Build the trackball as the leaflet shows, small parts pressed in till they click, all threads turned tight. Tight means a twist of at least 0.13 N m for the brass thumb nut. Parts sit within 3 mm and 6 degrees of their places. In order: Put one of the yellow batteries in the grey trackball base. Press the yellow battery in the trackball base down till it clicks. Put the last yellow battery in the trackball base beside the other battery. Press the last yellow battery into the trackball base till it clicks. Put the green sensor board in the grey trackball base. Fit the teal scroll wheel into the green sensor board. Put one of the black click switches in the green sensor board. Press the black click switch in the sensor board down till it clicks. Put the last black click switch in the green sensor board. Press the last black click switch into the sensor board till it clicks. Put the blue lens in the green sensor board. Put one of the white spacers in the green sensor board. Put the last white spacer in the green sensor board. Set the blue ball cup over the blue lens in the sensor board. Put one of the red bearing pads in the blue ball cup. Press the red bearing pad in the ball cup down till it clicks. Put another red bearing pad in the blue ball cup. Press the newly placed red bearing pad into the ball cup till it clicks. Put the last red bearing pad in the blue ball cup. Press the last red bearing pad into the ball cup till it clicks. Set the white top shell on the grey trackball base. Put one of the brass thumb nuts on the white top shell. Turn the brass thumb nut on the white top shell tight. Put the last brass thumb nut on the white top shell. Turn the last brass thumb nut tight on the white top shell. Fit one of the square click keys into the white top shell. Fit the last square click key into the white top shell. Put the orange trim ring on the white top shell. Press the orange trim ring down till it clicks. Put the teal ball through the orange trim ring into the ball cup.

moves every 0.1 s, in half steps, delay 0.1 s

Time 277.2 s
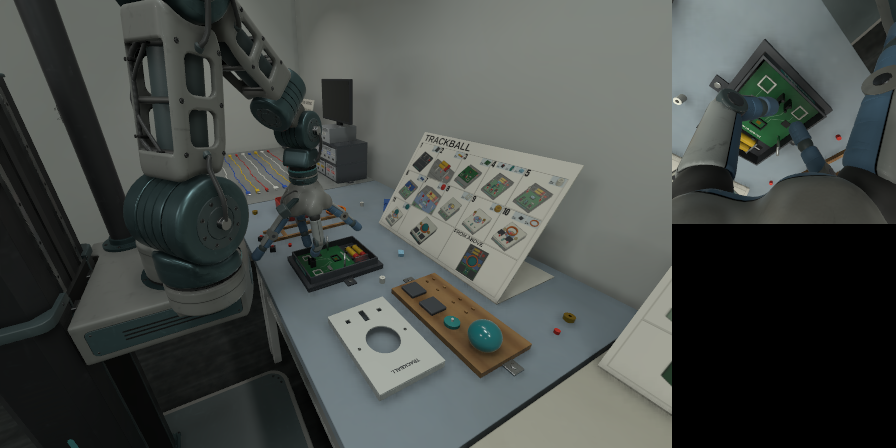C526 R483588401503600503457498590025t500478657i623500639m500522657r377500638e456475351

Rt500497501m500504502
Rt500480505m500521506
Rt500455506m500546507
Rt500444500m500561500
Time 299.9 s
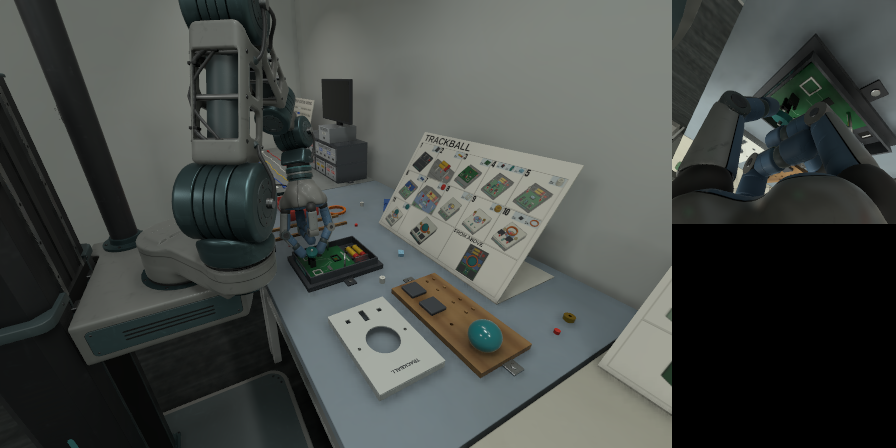C526 R483590401509595471591504542023t500480658i486500630m500521658r523500597e463478374

R506498492557504533500
R505498491557504534500
R506498489557504534500
R506500489557504533500
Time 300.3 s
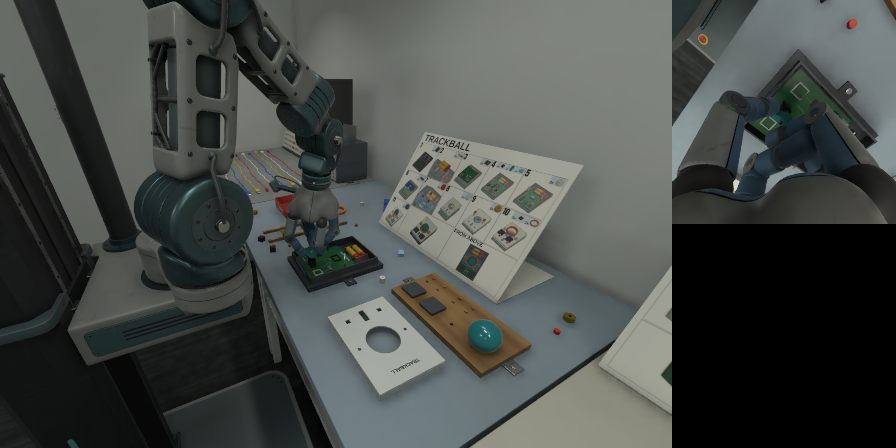C526 R483590400484598511590510542023t500480658i486500630m500521658r523500597e462476354

R507502490557506533500
R506502492557506533500
R506502492549504528500e579548462
R504502493536502521500e563548466
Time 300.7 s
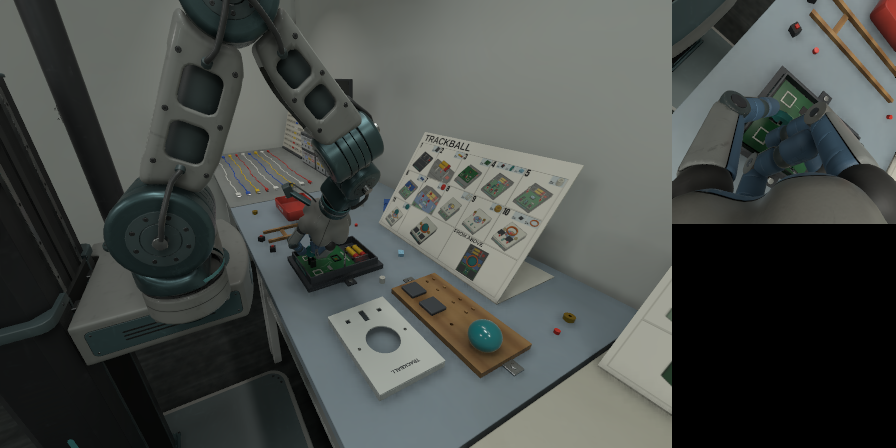C526 R484590400464580549589513543023t500480658i486500630m500521658r523500597e472480346

R500502496520502513500
R500502500509502505500
hold
hold
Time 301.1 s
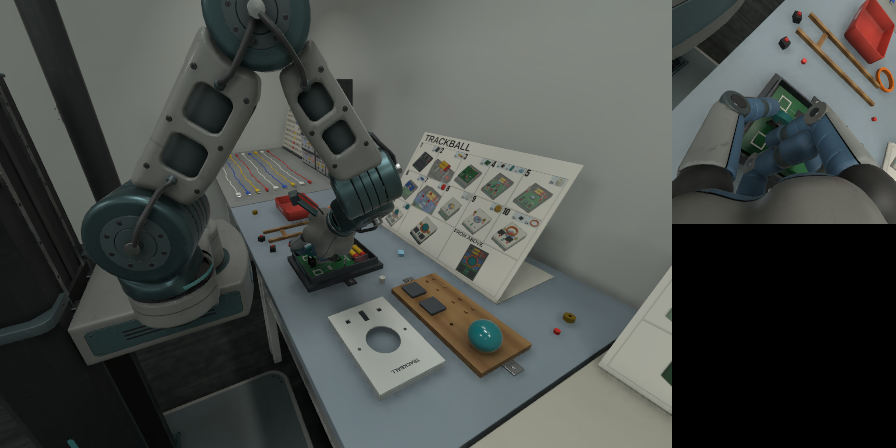C526 R484589399459570559589514544023t500480658i486500630m500521658r523500597e481487342

R500508500504498502500
R500516500505498503500
R502520501504498502500
R500518500
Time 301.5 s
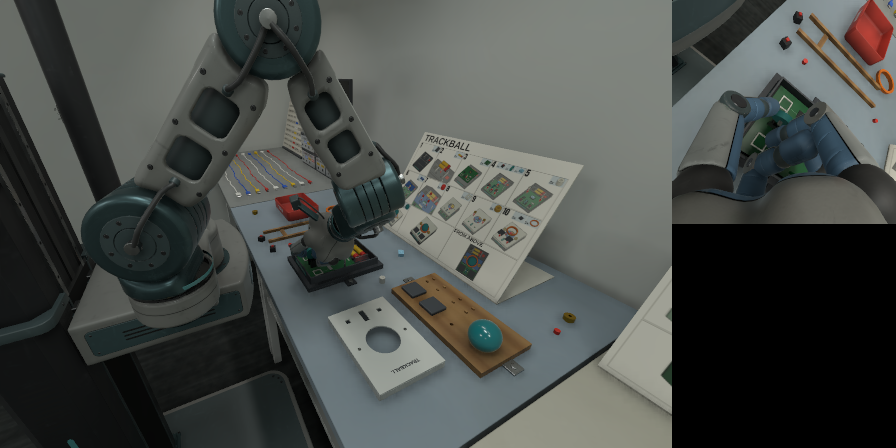C526 R484592400458568560588514545023t500480658i486500630m500521658r523500597e483489341

R500516500
R501516498
hold
R500504500
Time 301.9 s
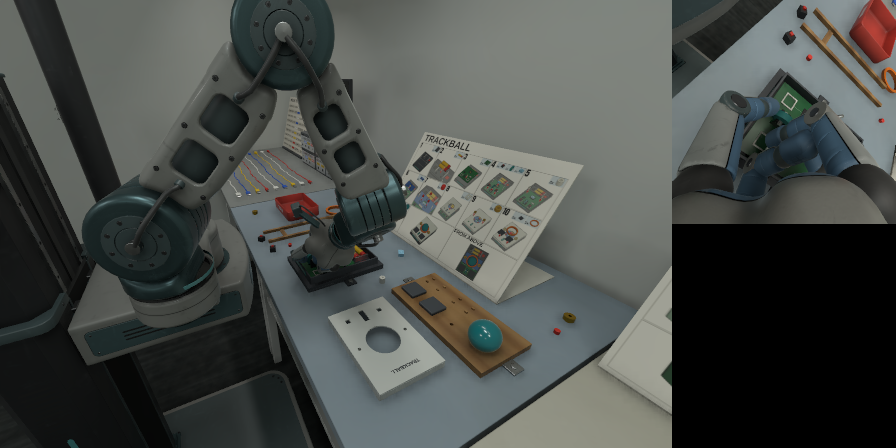C526 R484595399458568560588514546023t500480658i486500630m500521658r523500597e486491342

hold
hold
Rt500488499m500508500
Rt500489497m500508499
Rt500490496
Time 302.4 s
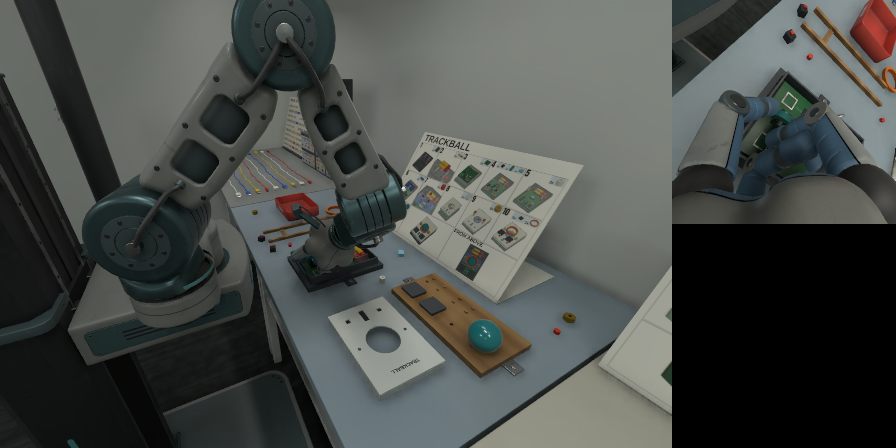C526 R484595399458568560588514546025t500478658i486500630m500521658r523500597e486491342

Rt500493500m500509499
Rt500498502m500508500
Rt500501503m500505502
Rm500498502
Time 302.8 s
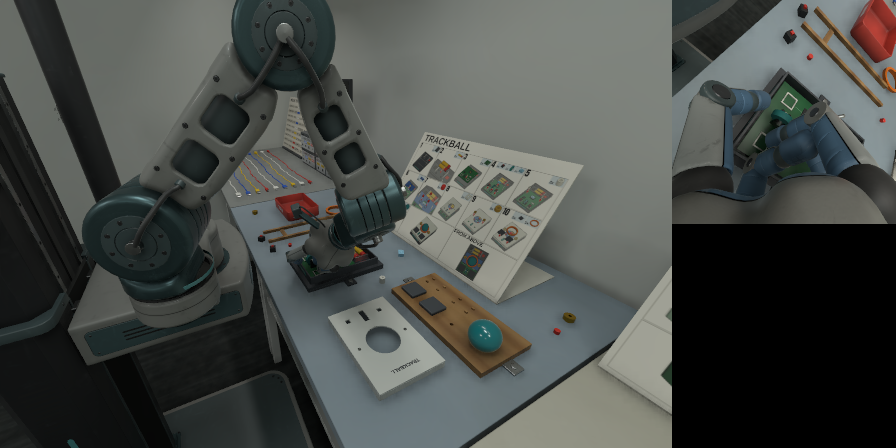C526 R484595399458568560588514546047t500466656i486500630m500532657r523500597e486491342

Rt500503500m500495500
Rt500502500m500495499
Rm500493498
Rt500501500m500492498
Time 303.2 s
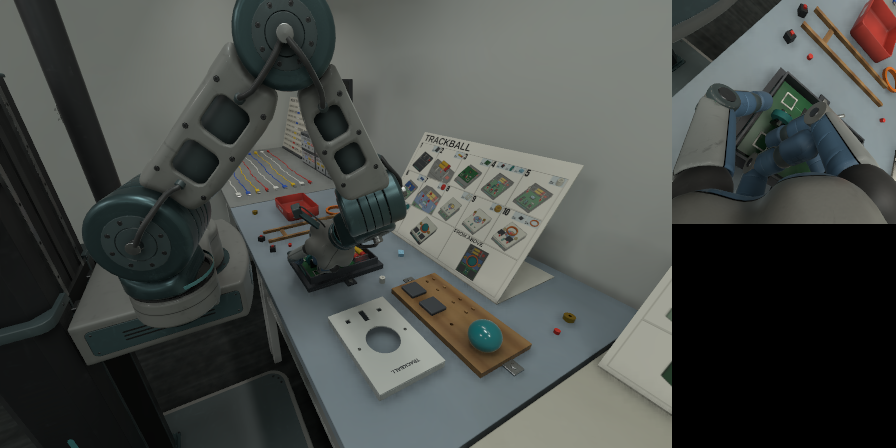C526 R484595399458568560588514546042t500469657i486500630m500530658r523500597e486491342

Rm500492499
R500498500m500496500
R500488500m500501501
R500476500m500505501
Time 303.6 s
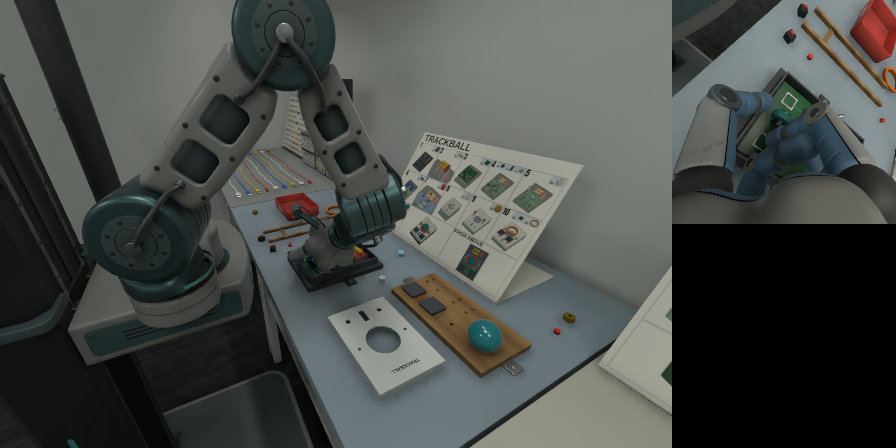C526 R484595399458568560588514546033t500470658i486500630m500522657r523500597e486491342

R499472502493500496500m500505501
R499474502485498490500t500501500m500504500
R497474505474498482500
R494474506460496472500
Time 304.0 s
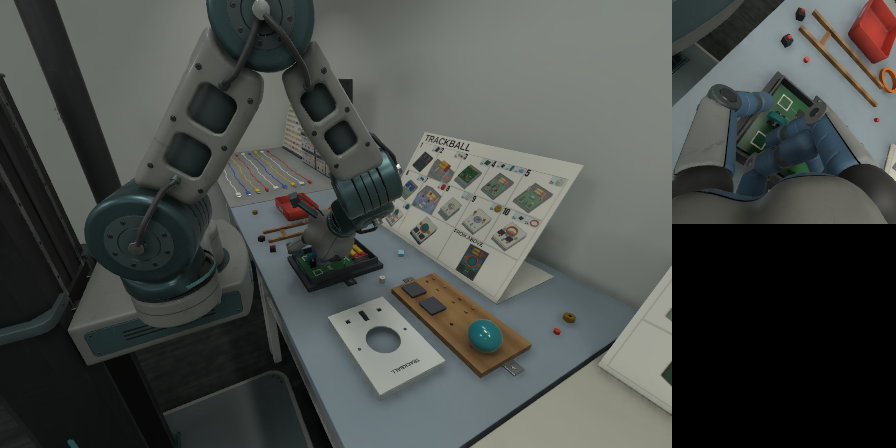C526 R484590399460572556588513545038t500470658i486500630m500527658r523500597e480486343

R494476508454494467500m500501500
R495476509452494466500
R496474507451496465500
R496476507452496466500
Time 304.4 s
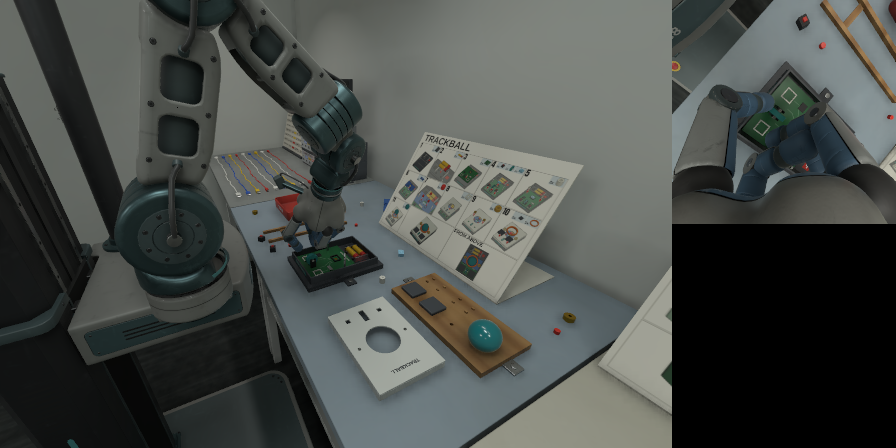C526 R483585400477593530589507545038t500471658i486500630m500528658r523500597e460476347

R496480507461496471500
R497486505473498479500
R498492504483500489500
R499498502493500496500
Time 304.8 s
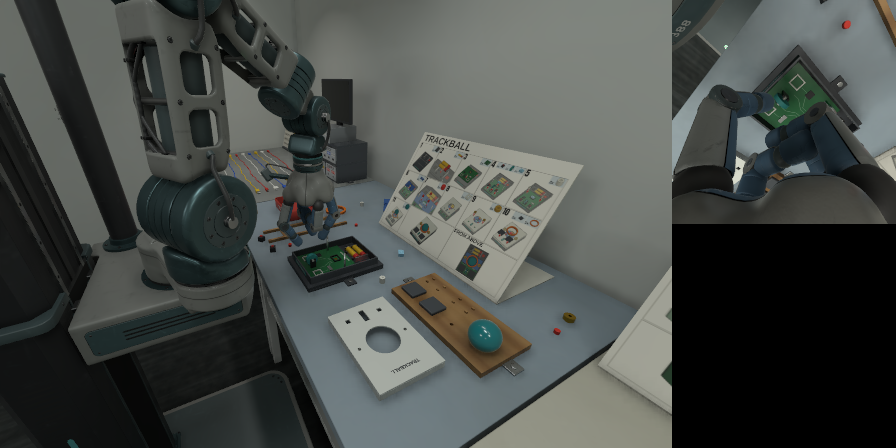C526 R483581400498600503589501546038t500471658i486500630m500528658r523500597e456474347

hold
hold
Ri498500498
Rt500491503i506500507m500510503r493500525
Rt500470506i557500534m500531506r449500561
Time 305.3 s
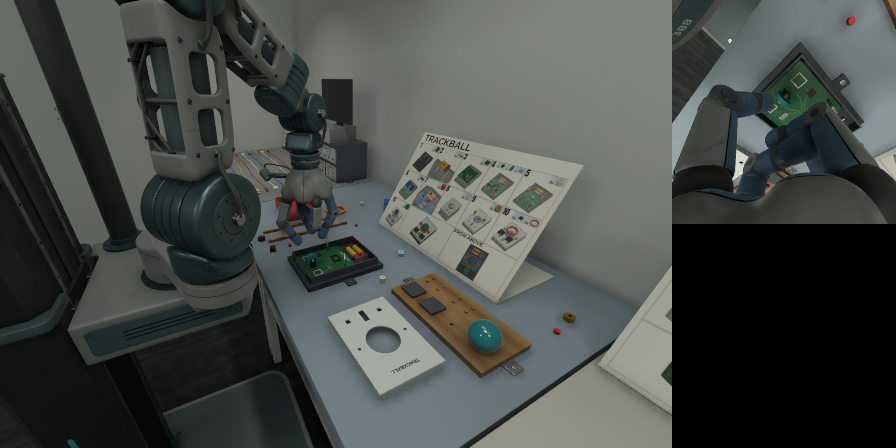C526 R483581401499600500589501546038t500471658i486500630m500528658r523500597e456474348

Rt500450503i606500526m500551503r394500562
Rt500450497i617500497m500554497r366500538
Rt500465494i581500482m500538494r396500495
Ri540500481
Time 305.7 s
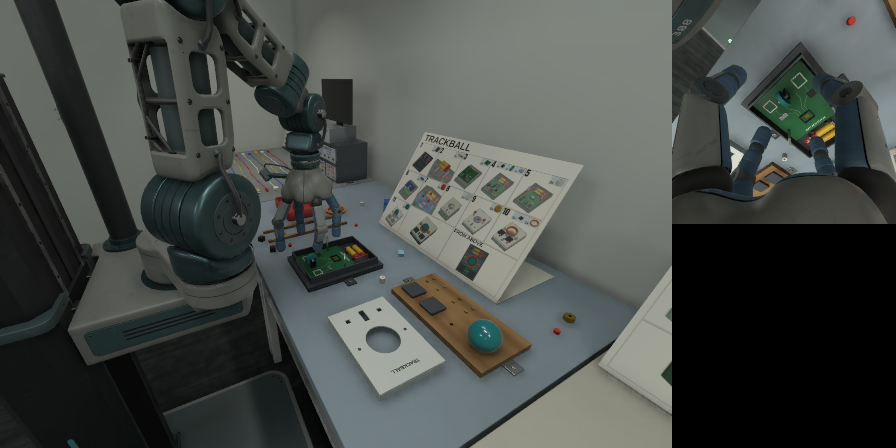C526 R483581401499600500589501546132t500423662i577500663m500574663r438500664e456474348

Ri515500489r481500489
Ri510500492r487500490
Ri508500493r490500492
R504500502r492500493 B499500500
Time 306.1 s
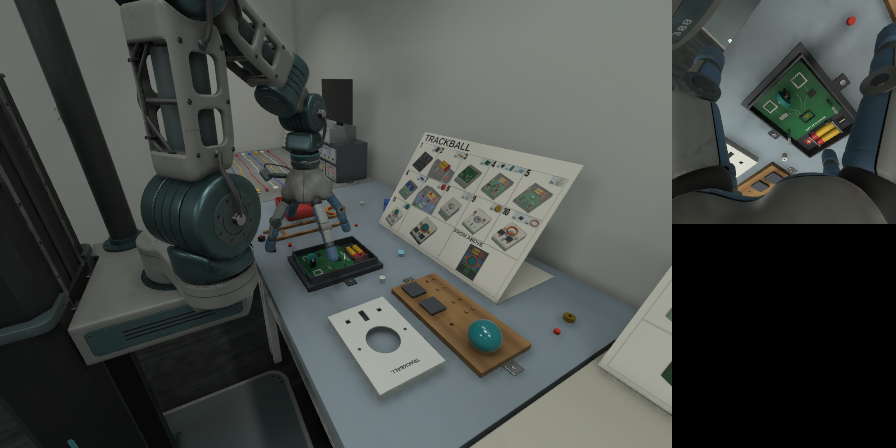C526 R483581401499600500589501546161t500407658i619500643m500593658r384500645e457474348

R507500504 B496500500
R513500505 B493500500
R515498506 B491500500
R519498510 B489500500
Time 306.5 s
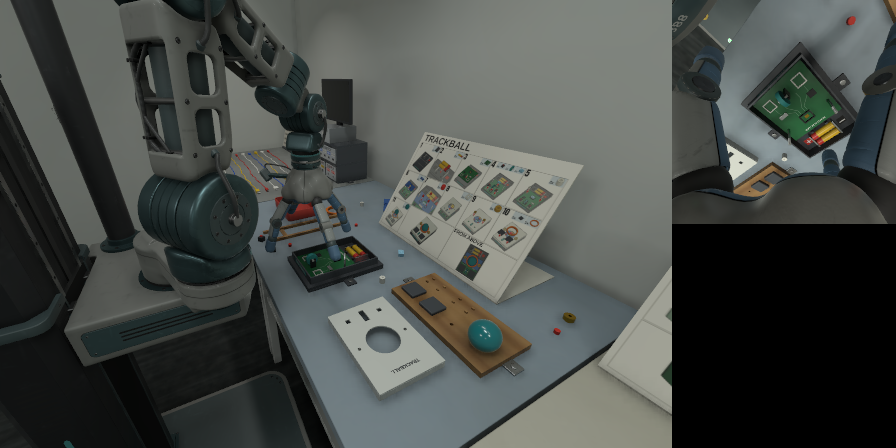C526 R483581400499600500589501546161t500407658i624500638m500593658r376500638e456474349

R523500512 B488500500
R524500510 B486500500
R526500511 B485500500
R526500511 B486500500
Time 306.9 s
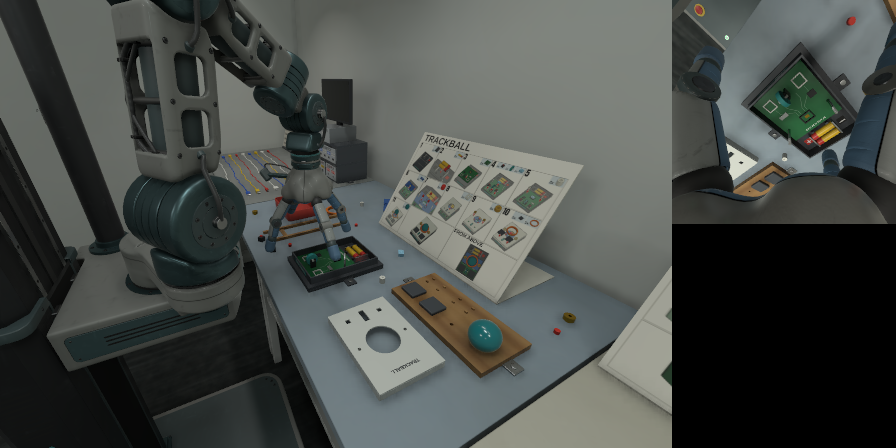C526 R483581401499600500589501546161t500407658i624500638m500593658r376500638e453475350

R525500513 B486500501
R524500510 B487500501
R520500508 B488500500
R519500508 B490500500
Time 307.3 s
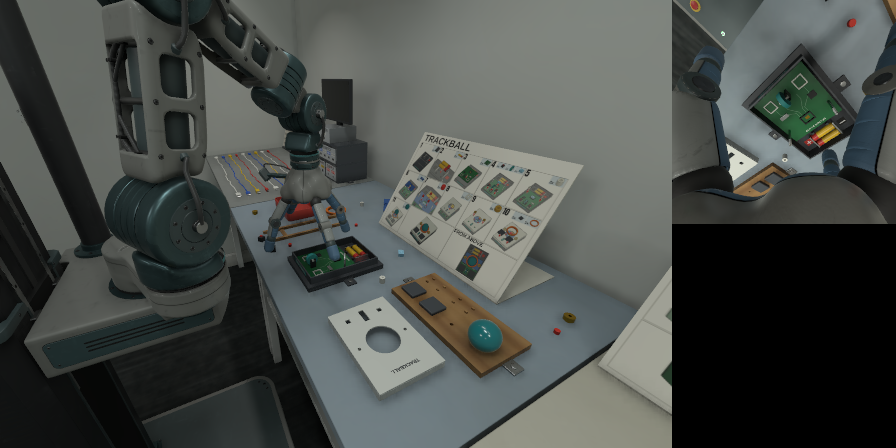C526 R482581400499600500589501546161t500407658i624500638m500593658r376500638e451475350

R514500507 B493500500
R509500505 B496500500
B498500500
hold
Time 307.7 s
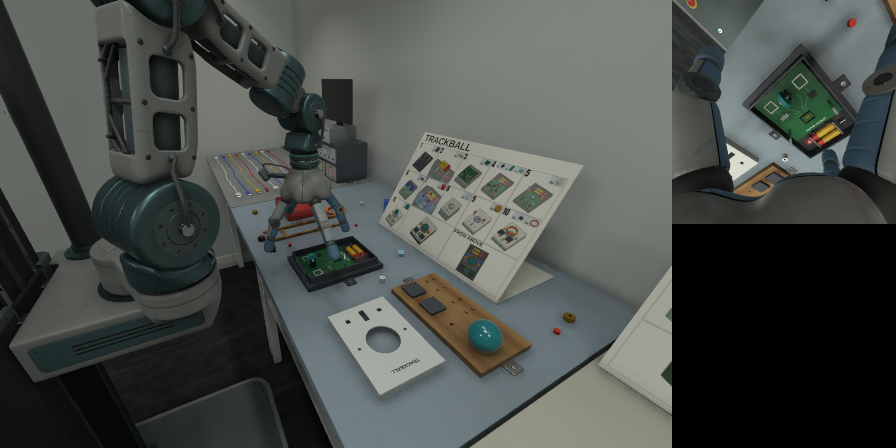C526 R482581400499600500589501546161t500407658i624500638m500593658r376500638e449475351

hold
hold
R500498500t500509500m500491500
R500496500t500512500m500489500
R500494500t500511499m500489499
